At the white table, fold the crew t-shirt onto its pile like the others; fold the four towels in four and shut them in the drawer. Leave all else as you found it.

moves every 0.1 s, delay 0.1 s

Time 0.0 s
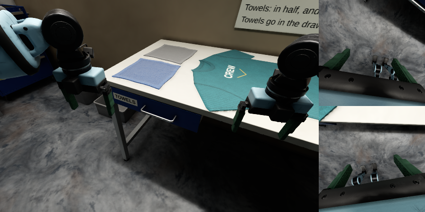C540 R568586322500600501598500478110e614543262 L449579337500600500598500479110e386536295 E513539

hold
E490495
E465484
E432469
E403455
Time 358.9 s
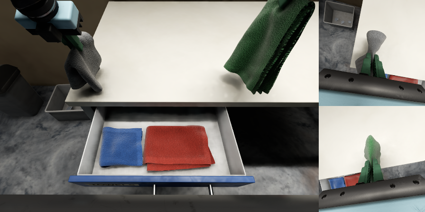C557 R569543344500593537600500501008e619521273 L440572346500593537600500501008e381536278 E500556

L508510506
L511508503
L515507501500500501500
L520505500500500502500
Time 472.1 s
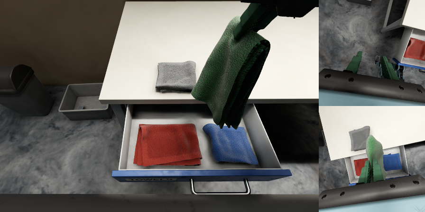C557 R535544315493593537600506502008e611516278 L414563291500598517600500500050e356536238 E500556

R453507482500499505500e471491515
R451510482500499505500e468491515
R449512484500499505500e464494516
R448513485500499506500e462497516
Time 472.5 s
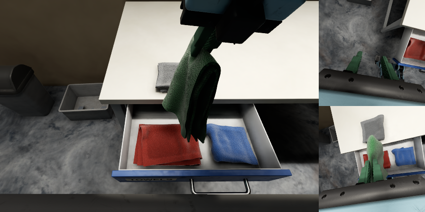C557 R514548307487592538599512503008e598512285 L414563291500598517600500500050e356536238 E500556

R449512488500499506500
R451511490500498506500
R452509493500498506500
R453507495500499506500
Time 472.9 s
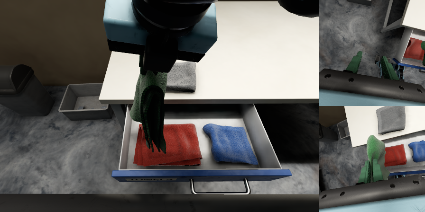C557 R492553303480591537598520505008e581511291 L414563291500598517600500500050e356536238 E500556

R451506495500499506500e461500505
R452506496500499506500
R454505496500499506500
R459506497500499505500
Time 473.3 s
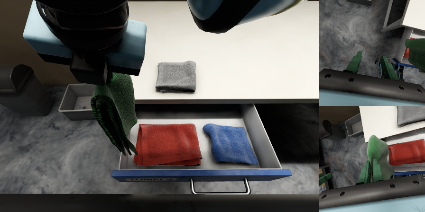C557 R471556301473589537596527506008e564512294 L414563291500598517600500500050e356536238 E500556

R467508498501499505500
R476510499500499505500
R484516499500499504500
R490522500e494510503
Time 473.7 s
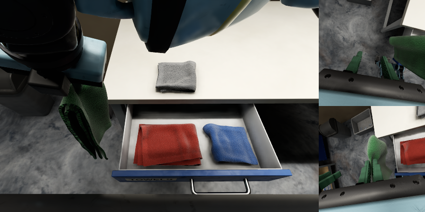C557 R458560300467587536594533507008e552515295 L414563291500598517600500500050e356536238 E500556

R492530499500499502500e496513504
R494534500500499503500e497517505
R496531500e499517505
R497524499e497512503
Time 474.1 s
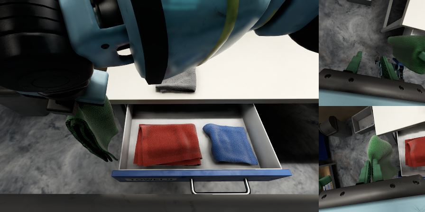C557 R455573300464586536593535508008e549521296 L414563291500598517600500500050e356536238 E500556

R498513499500500501500
hold
hold
hold
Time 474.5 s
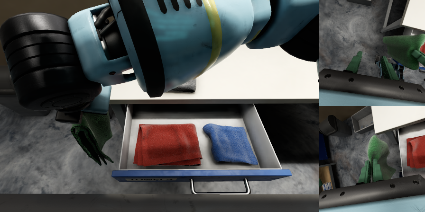C557 R454578300464586536593536508008e549524297 L414563291500598517600500500050e356536238 E500556

hold
hold
hold
R500500500
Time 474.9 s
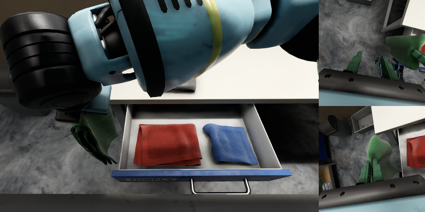C557 R454578300464586536593536508008e549524297 L414563291500598517600500500050e356536238 E500556

hold
R500500500500500501500
hold
hold
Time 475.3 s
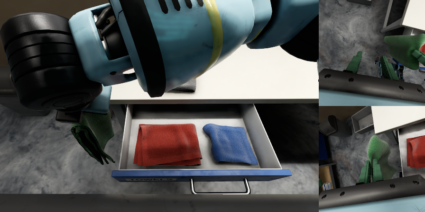C557 R454578300463586536593536508008e549524297 L414563291500598517600500500050e356536238 E500556

hold
hold
hold
hold
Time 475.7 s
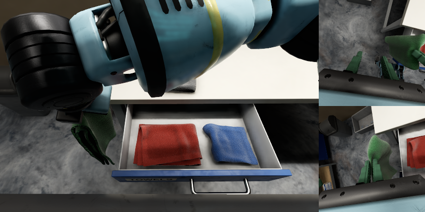C557 R454578300463586536593537508008e549524297 L414563291500598517600500500050e356536238 E500556

hold
hold
hold
hold
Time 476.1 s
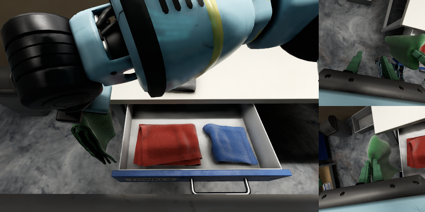C557 R454578300463586536593537508008e549524297 L414563291500598517600500500050e356536238 E500556

hold
hold
hold
hold
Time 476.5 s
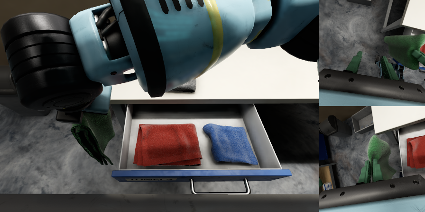C557 R454578300463586536593537508008e549524297 L414563291500598517600500500050e356536238 E500556

hold
hold
hold
hold
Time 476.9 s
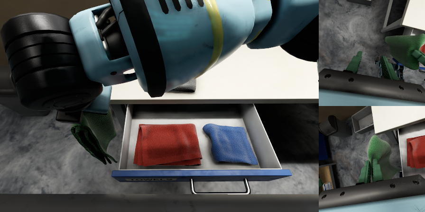C557 R454578300463586536593537508008e549524297 L414563291500598517600500500050e356536238 E500556

hold
hold
hold
hold
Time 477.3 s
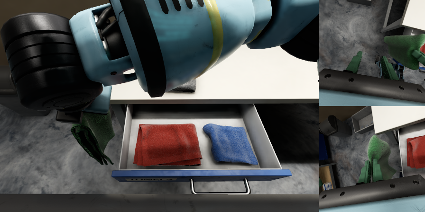C557 R454578300463586536593537508008e549524297 L414563291500598517600500500050e356536238 E500556

R508503500500501501500 Le501503502
R516506501499502501500
R523508501498503502500
R526508501498503502500
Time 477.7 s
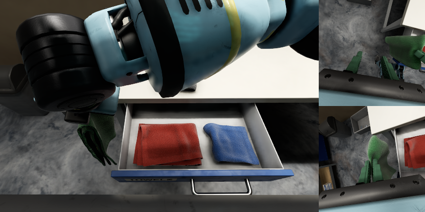C557 R459578300463586536593537506008e552524298 L414562290500598517600500500050e356535238 E500556

R529511500499503501500
R528511500499502501500
R526512500e525504500
R524512500499501501500
